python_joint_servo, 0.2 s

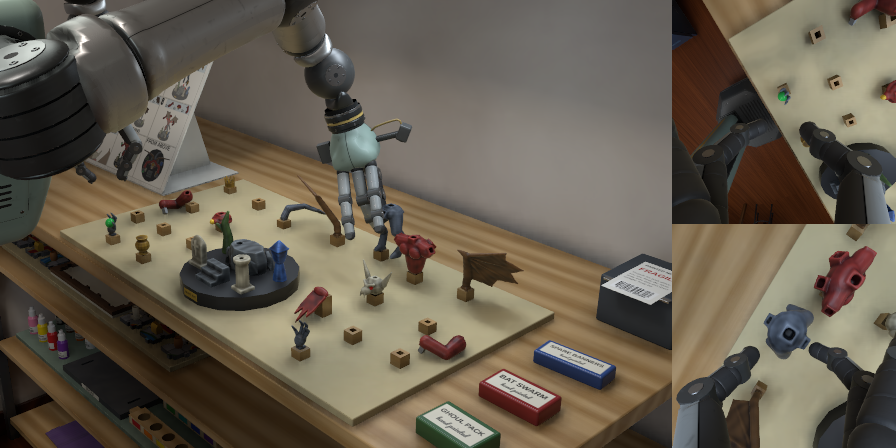R joints 107 -5 -131 62 -69 17 -62, 677 -83 97, 20 -26 -94, -80 -60 -1, 49, tips 0 -34 145, 23 102 130, 0 33 147, -23 103 129. L joints 127 54 -125 136 -73 11 -43, 388 259 141, 0 0 -100, 87 -50 0, 31, tips 0 25 145, 23 -103 129, 0 -24 147, -23 -103 129. Torso joints 712. Base. Camera -264 -1044 638, 61 69 -39, 75 -66 0
right.servo_j([1.864, -0.083, -2.289, 1.077, -1.198, 0.300, -1.074])
right.gripper.move(0.049)
right.move_thumb(0.000, -0.034, 0.145)
right.move_index(0.023, 0.102, 0.130)
right.move_middle(0.000, 0.033, 0.147)
right.move_ring(-0.023, 0.103, 0.129)
left.servo_j([2.211, 0.949, -2.174, 2.369, -1.276, 0.199, -0.753])
left.gripper.move(0.031)
left.move_thumb(0.000, 0.025, 0.145)
left.move_index(0.023, -0.103, 0.129)
left.move_middle(0.000, -0.024, 0.147)
left.move_ring(-0.023, -0.103, 0.129)
torso.move(0.712)
base.move(0.000, 0.000, 0.000)

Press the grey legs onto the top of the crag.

right.servo_j([1.857, -0.083, -2.302, 1.075, -1.181, 0.299, -1.069])
right.gripper.move(0.050)
left.servo_j([2.210, 0.950, -2.174, 2.370, -1.276, 0.199, -0.754])
